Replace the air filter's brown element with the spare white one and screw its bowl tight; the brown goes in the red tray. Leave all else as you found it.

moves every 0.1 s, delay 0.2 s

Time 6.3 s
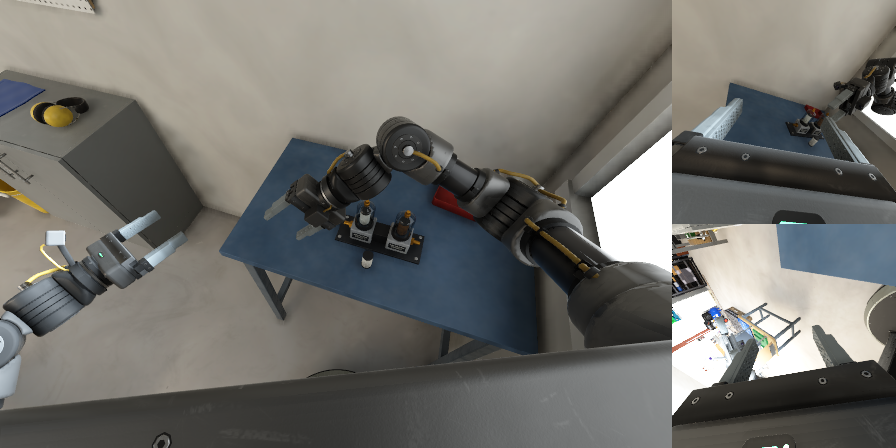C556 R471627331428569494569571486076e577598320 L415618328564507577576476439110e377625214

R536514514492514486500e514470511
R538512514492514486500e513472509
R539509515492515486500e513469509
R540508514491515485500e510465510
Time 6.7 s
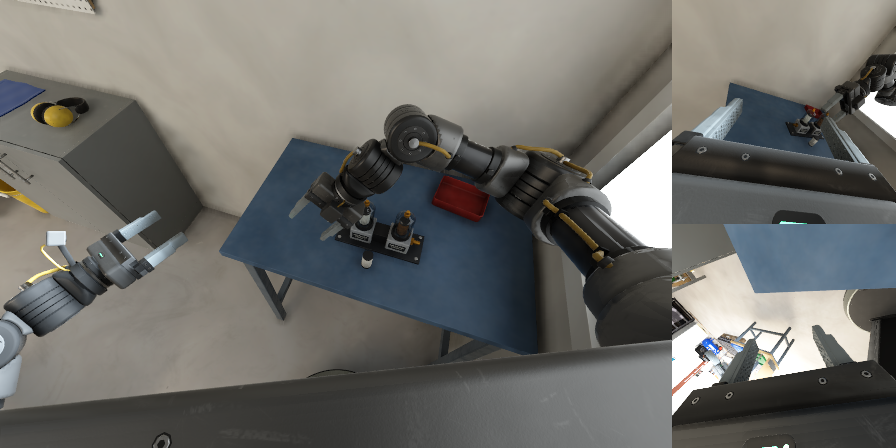C556 R484633336441581497576554465076e583587325 L415618328564507577576475439110e377625214

R541506514492515485500e509461510
R541504515493515486500e510461508
R541502515494516487500e512463505
R540501514495518488500e511468503
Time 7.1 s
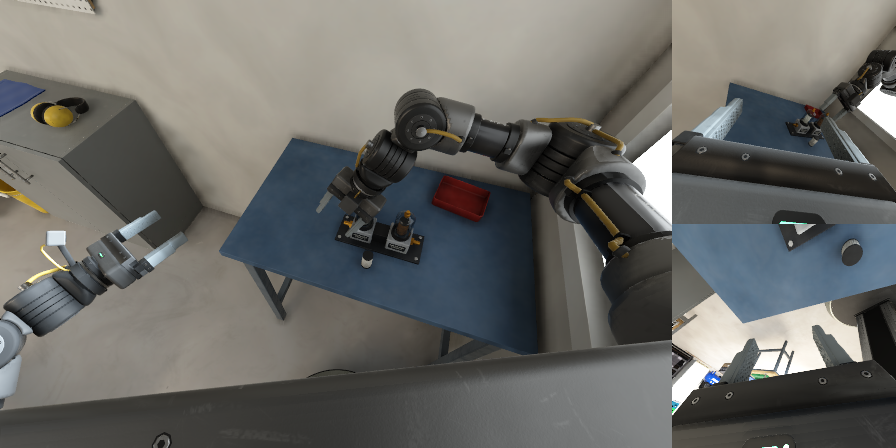C556 R499636341456590497576535445076e587575328 L415618328564507577576476439110e377625214

R540499513497519489500e510469502
R539499513498519489500e508474501
R539498513498519489500e508472500
R539498513497519489500e505476500
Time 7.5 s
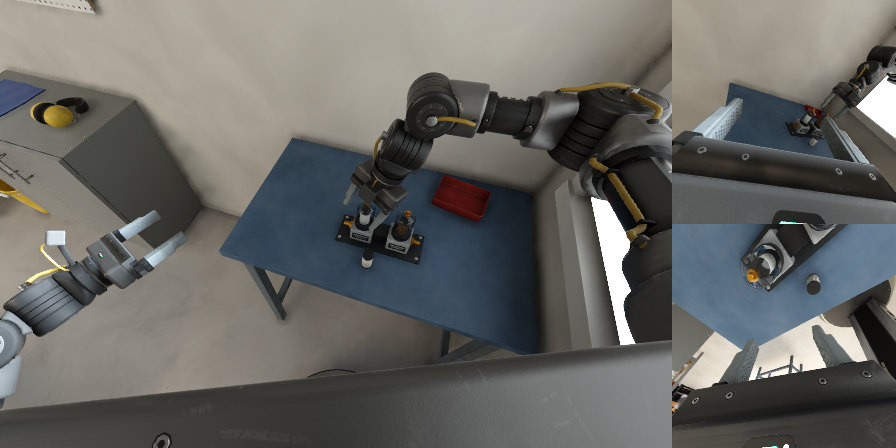C556 R516637347472596500563518425076e593559329 L415618328564507577576475439110e377625214

R540496513497519489500e504473500 Le500500500
R540496513497519489500e502471500
R539496512498518489500e501472500
R535496511498517490500e497476500
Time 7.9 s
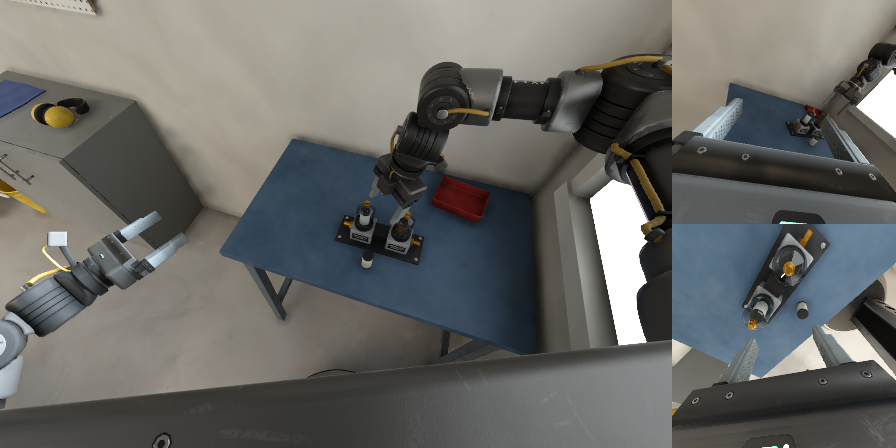C556 R529637351484599501547509412076e595553329 L415619328564507577576476439110e378625214

R528501508498513492500e497483500
R521508506498510494500e497493501
R512514503e498503501
R506515502
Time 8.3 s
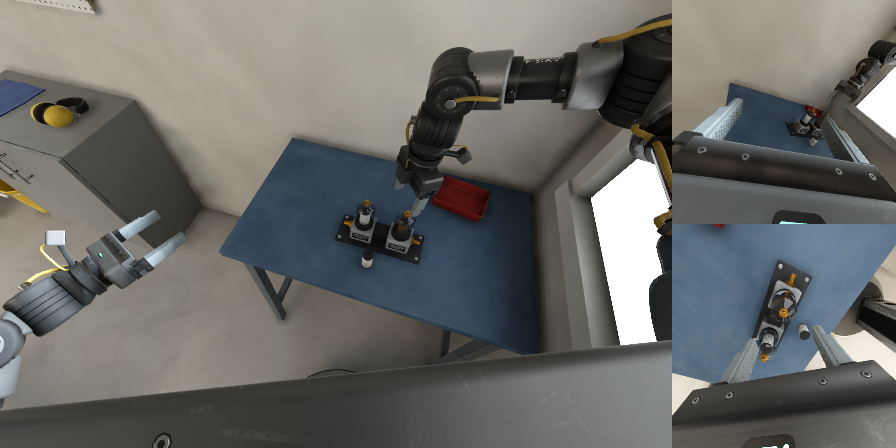C556 R543635356498600500526501403076e594542329 L415618328564507577576475439110e377625214

R502512500
hold
hold
hold
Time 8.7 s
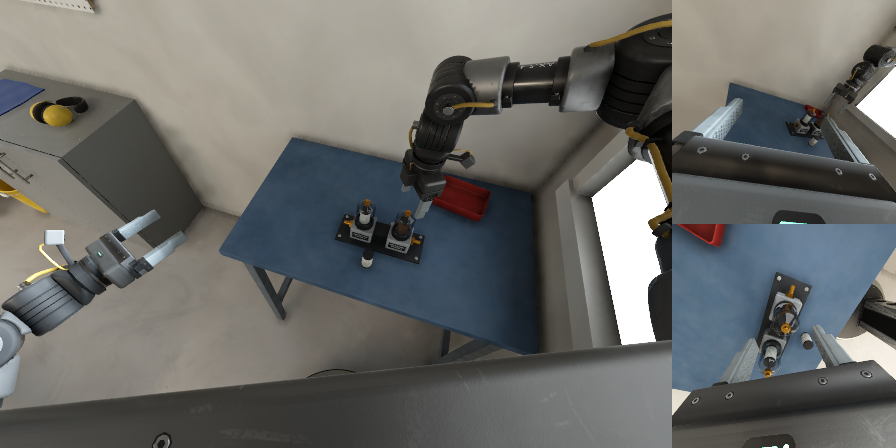C556 R546640356500600499523500403076e594545329 L415618328564507577576475439110e377625214

hold
hold
R500509500500503500500
R500520499500506500500
R500533498500509500500
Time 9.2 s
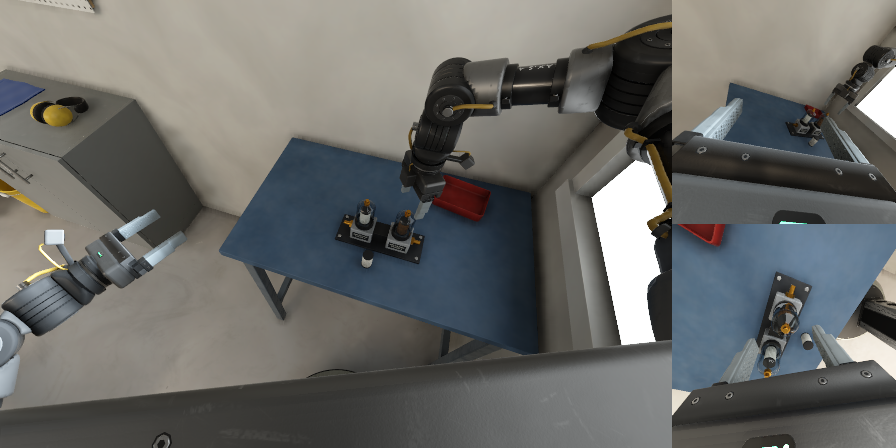C556 R546640356500600500523500403076e594545329 L415618328564507577576476439110e377625214

R500539499500511500500
R500542500501512500500
R500540500501511500500
R500532500501508500500
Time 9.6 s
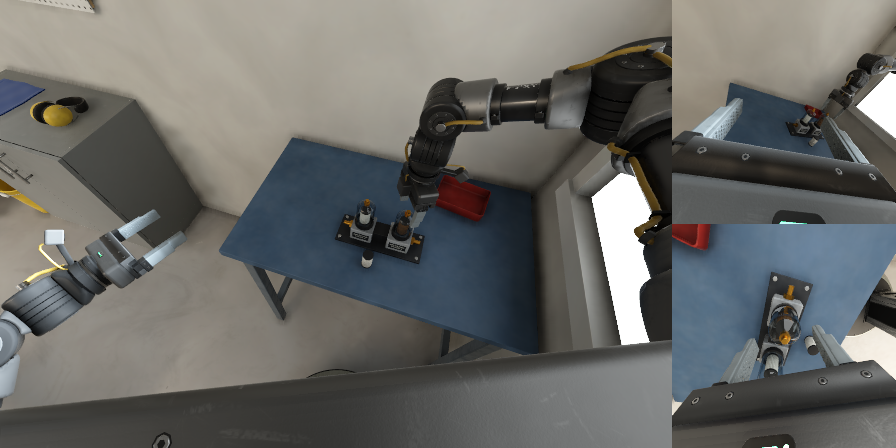C556 R545652356500600499511499401076e592555330 L415618328564507577576476439110e377625214

R500522499500506500500
R500511500
hold
hold
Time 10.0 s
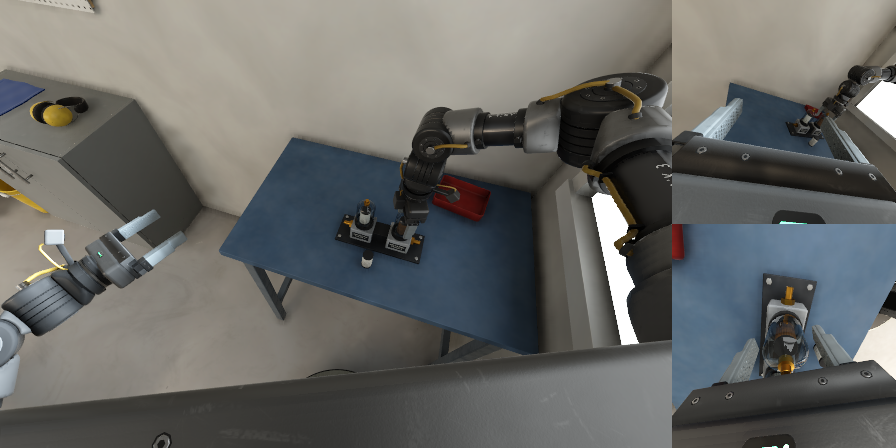C556 R545664356500600500500500400076e590562330 L415618328564507577576476439110e377625214

hold
R500500500500496500460e499496500
R500500500500490500460e498494501
R500500500500473500460
R500500500500456500460
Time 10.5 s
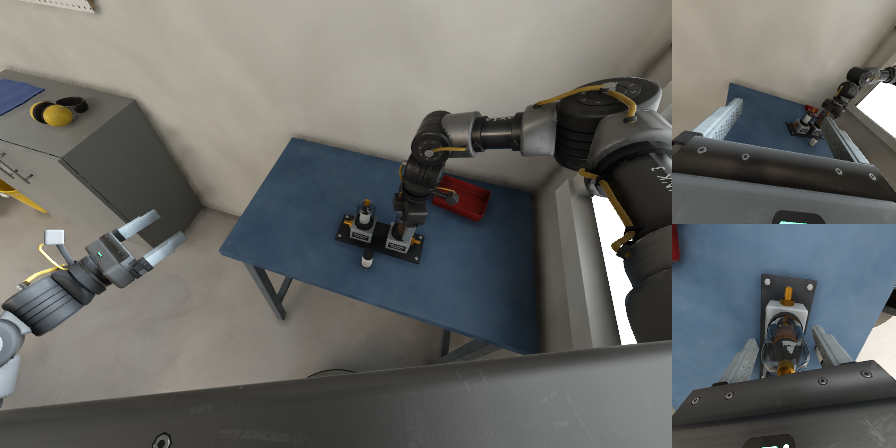C556 R545664356500600500501500400076e590563330 L415618328564507577576476439110e377625214

R500499500500446500460
R501499501500442500490e493484503
R501499501500442500490
R501499501500441500490e495490502
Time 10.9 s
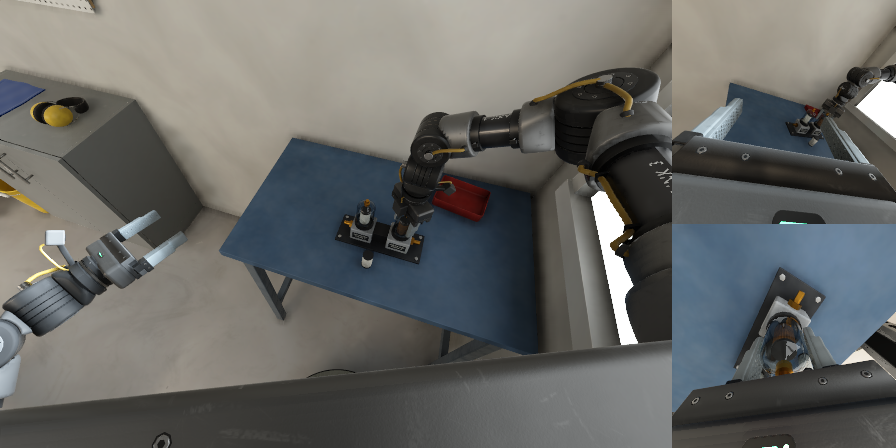C556 R545665356500600500547500412053e589560331 L415618328564507577576475439110e377625214

R501499501500442500500
R501499501500442500500e500498500
R501499501500443500500
R501499501500442500500e502500499
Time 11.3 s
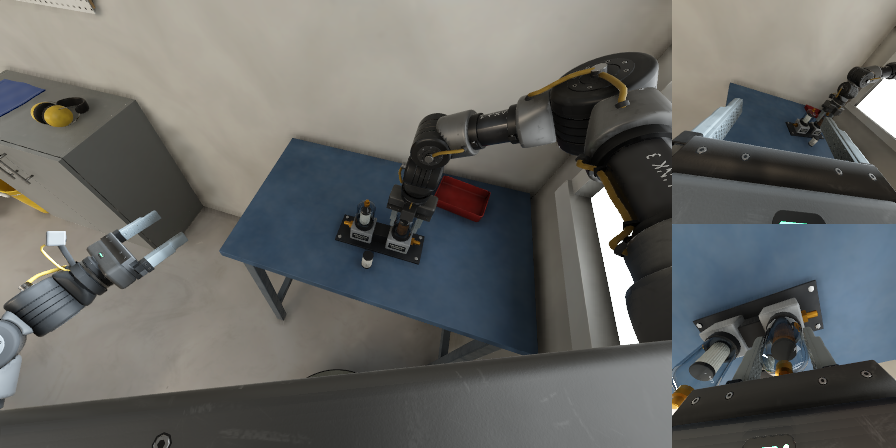C556 R545665356500600500595500469053e587556332 L415618328564507577576475439110e378625214

R501499501500442500500
R501499501500442500500e504501498
R501499501500442500500
R502499501500443500500e503502499
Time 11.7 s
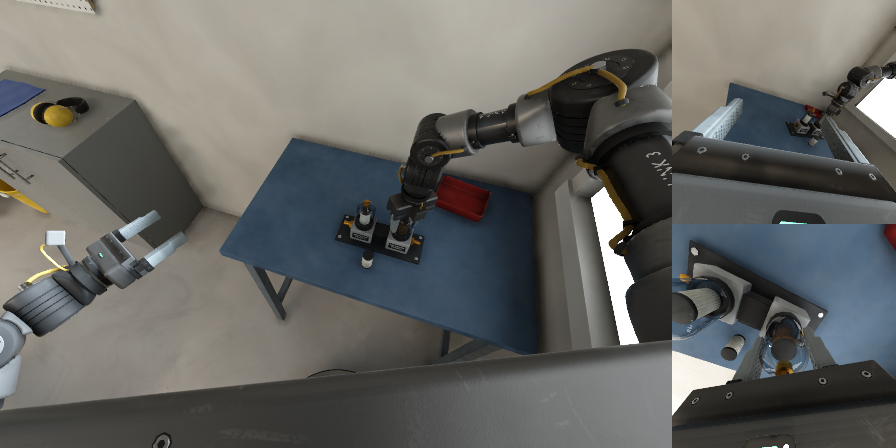C556 R545665356500600500586500550053e586555332 L415618328564507577576476439110e378625214

R502499501500442500500
R502499501500443500500e505502498
R502499501500443500500
R502499501500443500500e503502499
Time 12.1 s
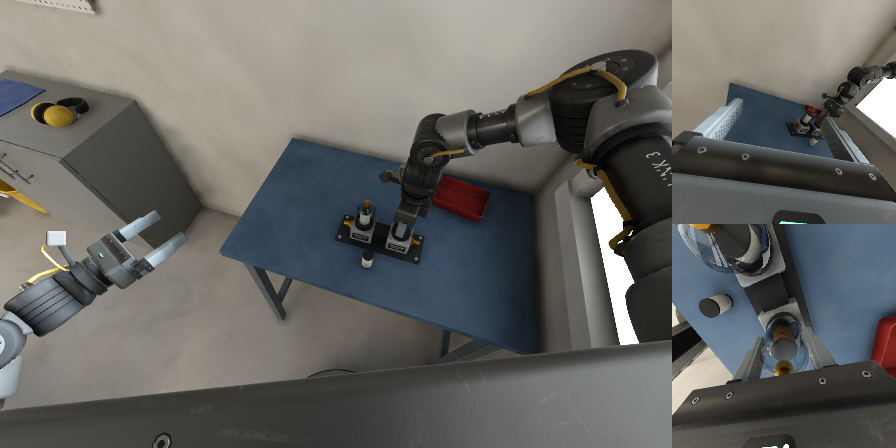C556 R545665356500600500528500596053e586555332 L415618328564507577576475439110e378625214

R502499501500443500500
R502499501500446500500
R502499501500463500500
R502499501500483500500
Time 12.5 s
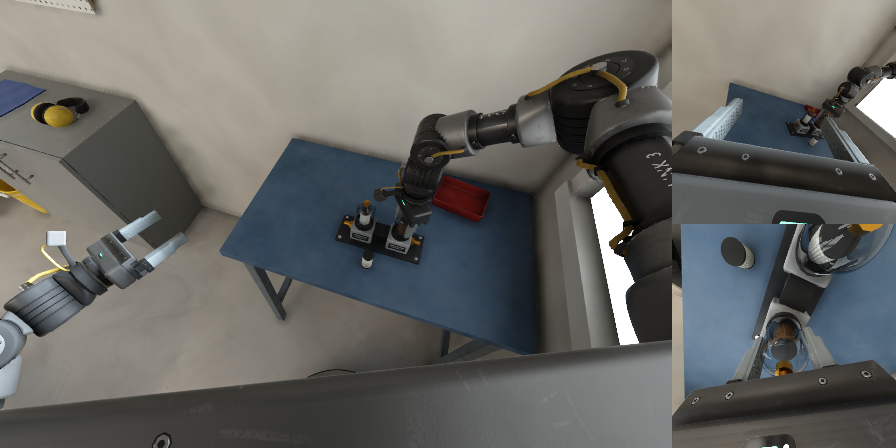C556 R545665355500600500464500593053e586556332 L415619328564507577576475439110e378625214

hold
hold
R502499502500504500511
R502499502500511500500
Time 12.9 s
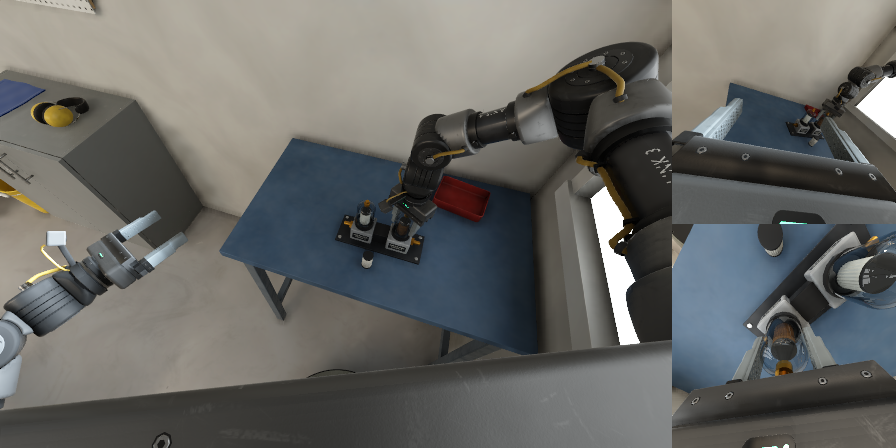C556 R545665355500600500436500577053e585554332 L415619328564507577576475439110e378625214

R502499501500530500500
R501499501500548500500
R500501500500559500500
R500500500500562500500
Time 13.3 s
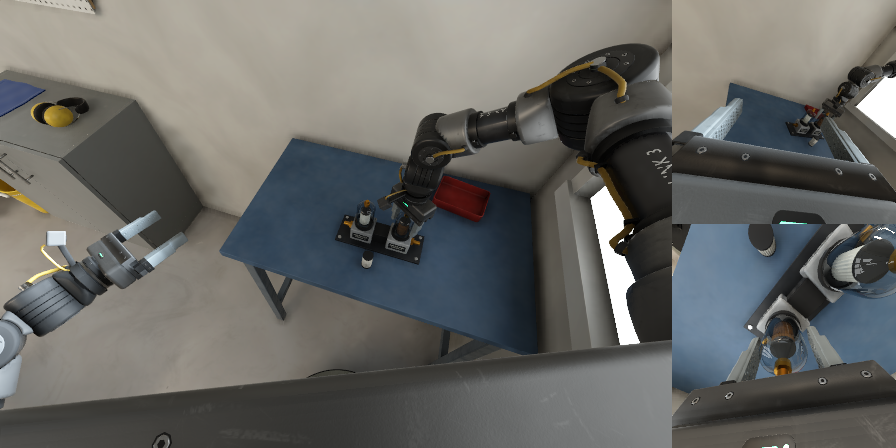C556 R546665356500600500448500586064e586555332 L415619328564507577576476439110e378625214

R500500499500563500500
R500500499500562500500
R500500499500562500500
R500500500500562500500
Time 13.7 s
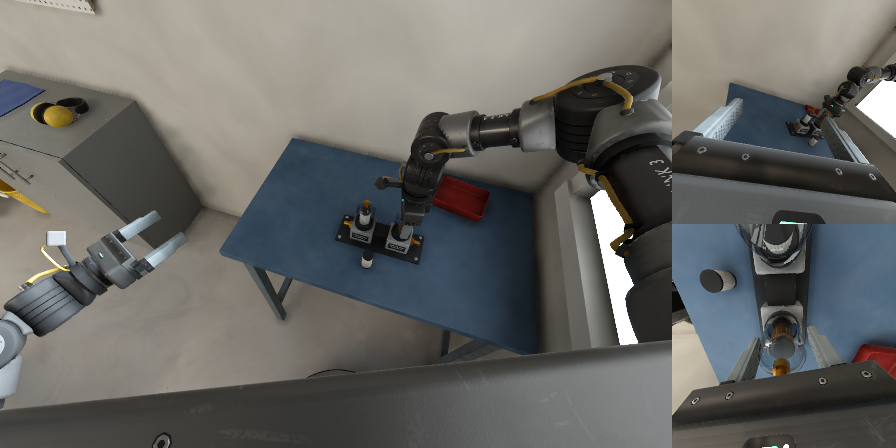C556 R546665356500600500525500597064e589560330 L415619328564507577576475439110e378625214

R500500500500563500500
R500500500500562500500e504510497
R500500499500563500500
R500500500500563500500
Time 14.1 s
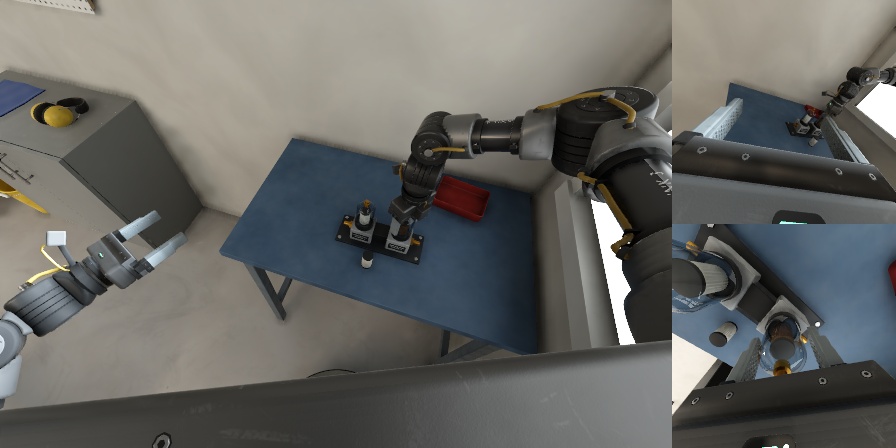C556 R545665356500600500587500549064e591566329 L415618328564507577576476439110e377625214

R500500499500562500500
R500500500500562500500
R500500500500562500500e500504499
R500500500500562500500
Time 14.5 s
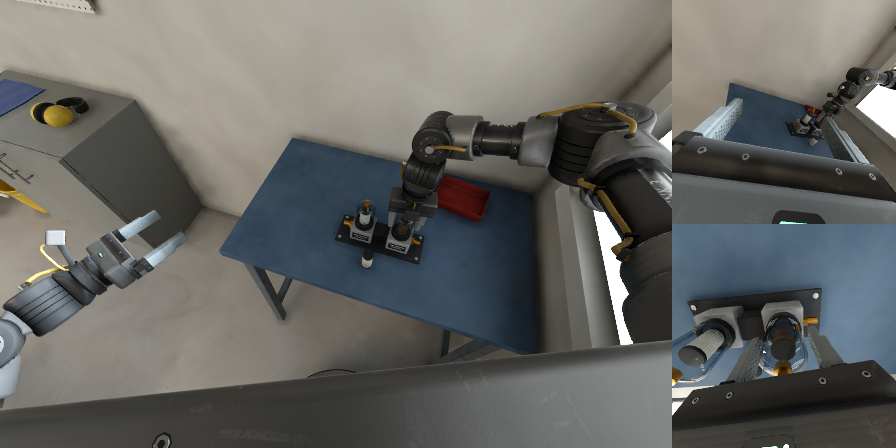C556 R546664356500600500595500470064e593570328 L415618328564507577576475439110e377625214

R500500500500563500500e499501500
R499500500500563500500e498500501
R500500500500562500500
R500500499500562500500e499499501
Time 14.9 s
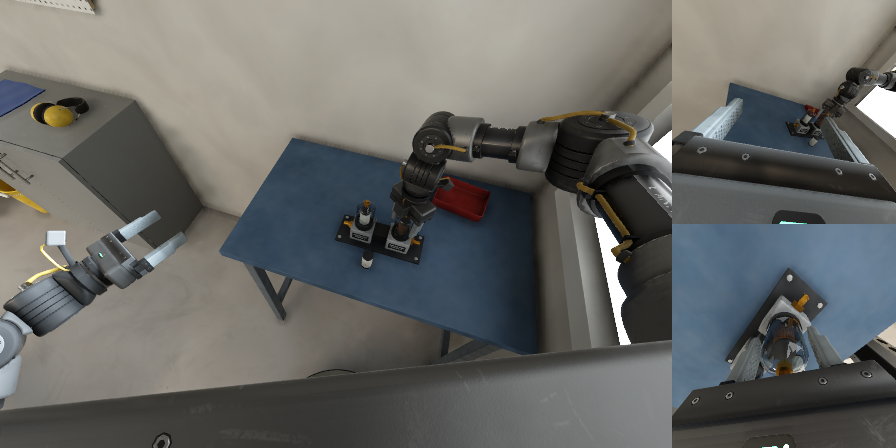C556 R545665356500600500543500410064e593572327 L415618328564507577576476439110e378625214

R500500499500562500500
R500500500500562500500e499497501
R500500499500562500500e500500500
R500499500500563500500e500495501
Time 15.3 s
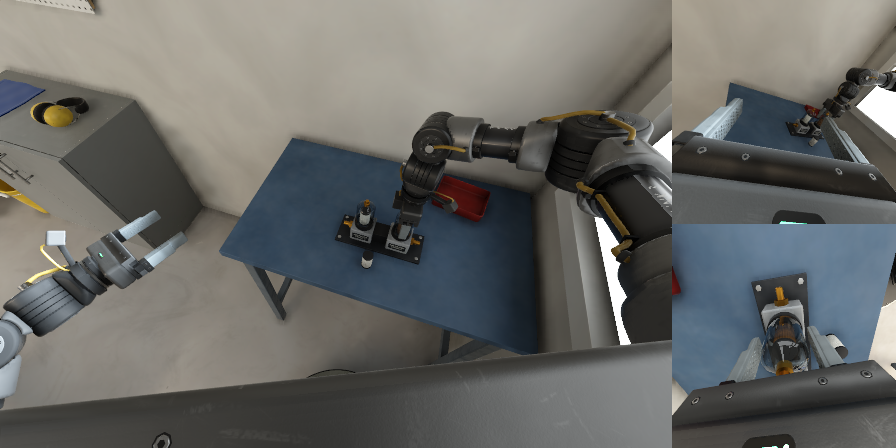C556 R545664356500600500455500411064e593572327 L415618328564507577576475439110e377625214

R500500500500563501500e500501500
R500500500500558501500
R500500500500540500500
hold
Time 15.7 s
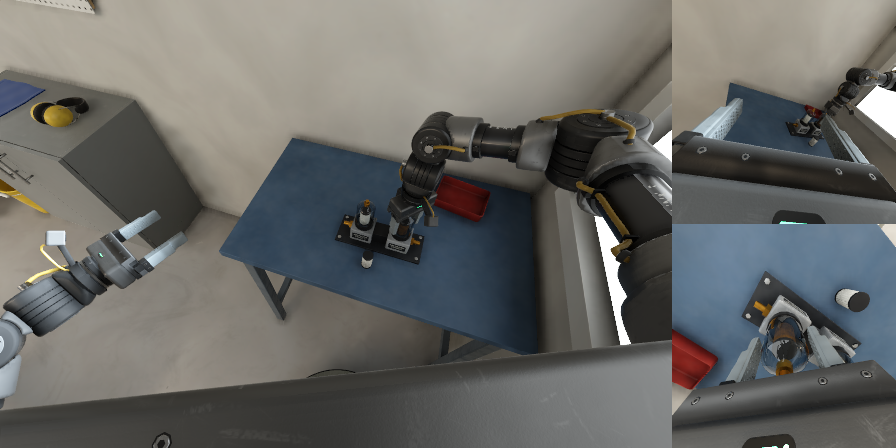C556 R545664355500600500408500462064e593571327 L415618328564507577576476439110e378625214

R500500500500504500500
R500500500
hold
R500500500500497500460
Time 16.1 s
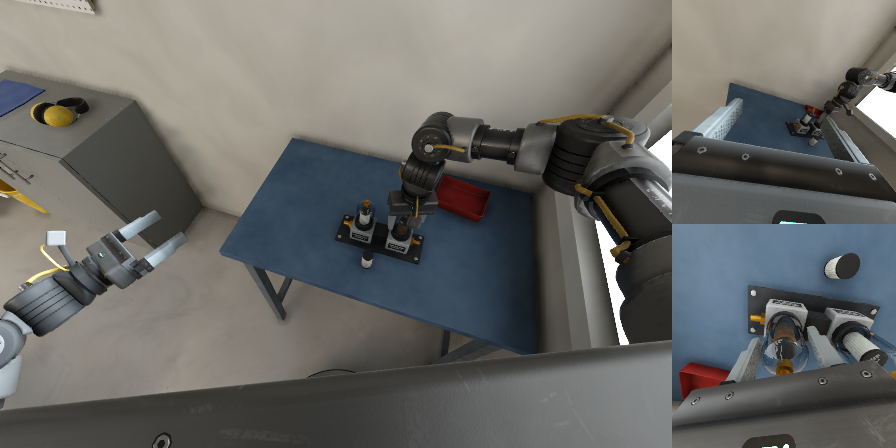C556 R545665355500600500400500497064e593573326 L415618328564507577576476439110e378625214

R500500500500494500460
R500500500500481500460
R500499500500462500500e499490503
R501499500500446500460
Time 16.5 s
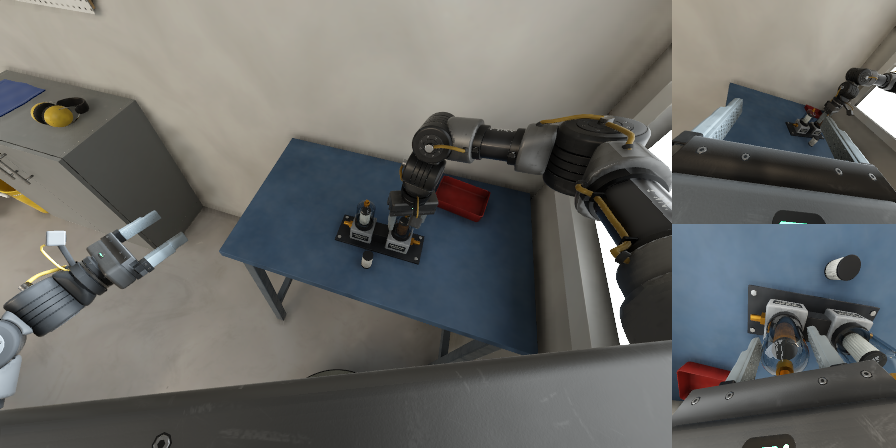C556 R545665355500600500400500491056e593573327 L415618328564507577576476439110e377625214

R501499500500439500490
R501499500500438500490e497486504
R501499500500437500490
R501499500500437500500
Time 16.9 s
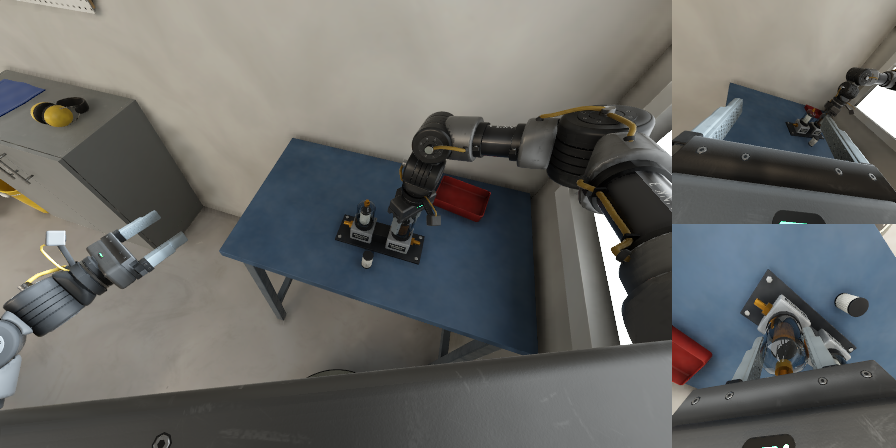C556 R545664356500600500421500438053e593570328 L415618328564507577576475439110e378625214

R501499500500438500500
R501499500500438500500e495485504
R501499500500438500500
R501499500500438500500
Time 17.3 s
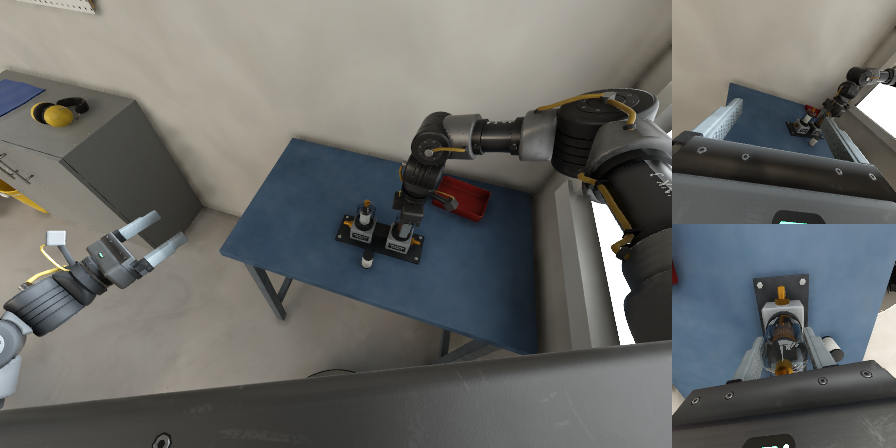C556 R545665355500600500492500400053e591565329 L415618328564507577576475439110e378625214

R501499500500438500500
R501499500500438500500e492485504
R501499500501437500500
R501499500500438500500
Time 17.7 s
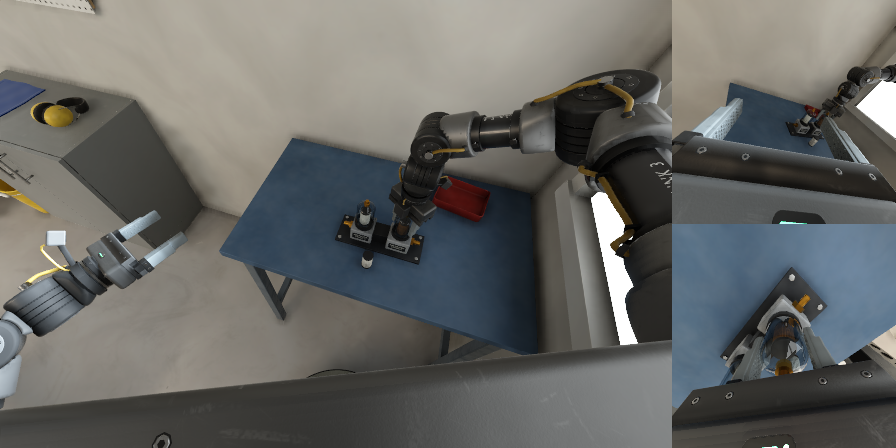C556 R545664355500600500566500425053e589560331 L415618328564507577576475439110e378625214

R501499501500438500500e497493501
R501499500500437500500e500499500
R500499501500438500500
R500500500500438500500e501499499
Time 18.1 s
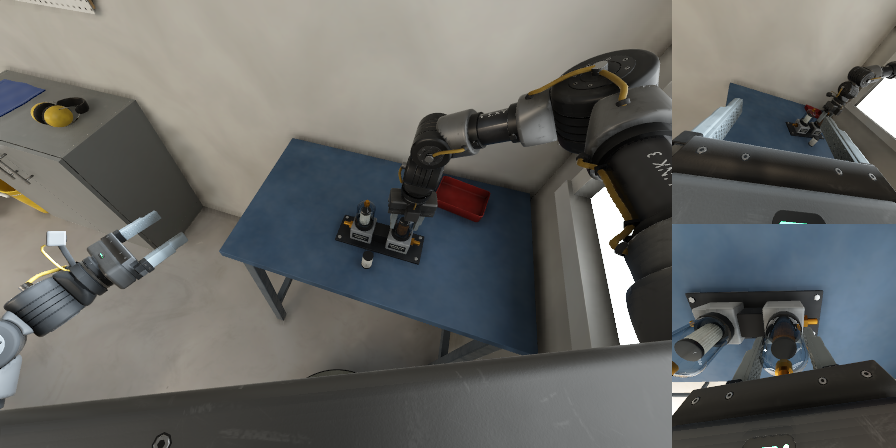C556 R545665355500600500600500508053e587556332 L415619328564507577576475439110e378625214

R500500500500438500500
R500500500500438500500e504502498
R500500500500437500500e502500499
R500500500500438500500e503503499
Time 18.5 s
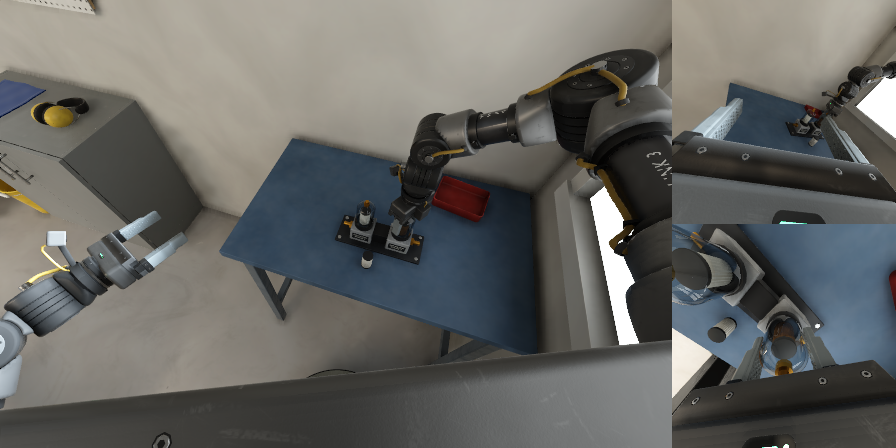C556 R545665355500600500571500570053e586556332 L415619328564507577576476439110e378625214

R500500500500437500500
R500500500500438500500e500500500
R500500500500437500500
R500500500500450500500
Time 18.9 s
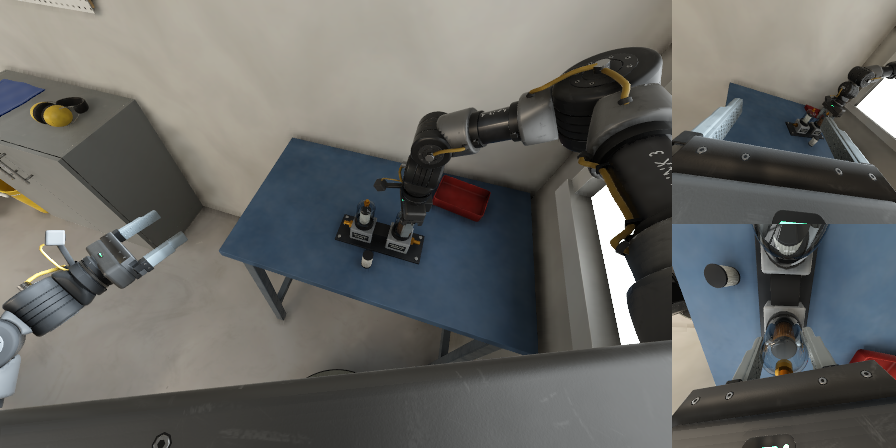C556 R545664355500600500497500600053e586555332 L415618328564507577576475439110e377625214

R500500500500471500500
hold
hold
hold
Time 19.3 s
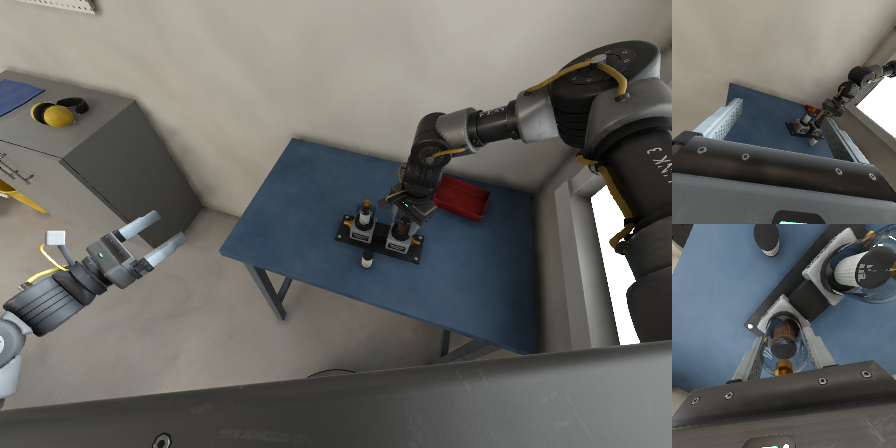C556 R545664356500600500436500577053e585553332 L415618328564507577576476439110e378625214

R500500500500504500511
R500500500500511500500
R500500500500529500500
R500500500500548500500
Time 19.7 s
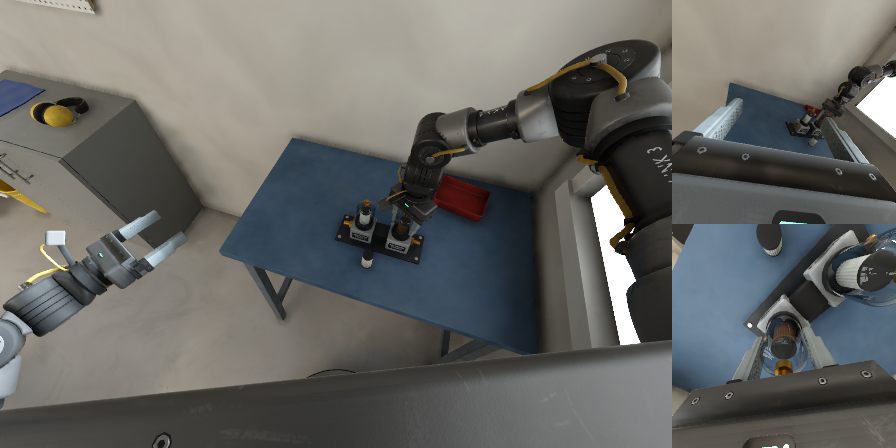C556 R545664355500600500438500579053e585553332 L415618328564507577576476439110e377625214

R501500500500560500500
R501500500500563500500
R501500500500562500500
R500500500500562500500
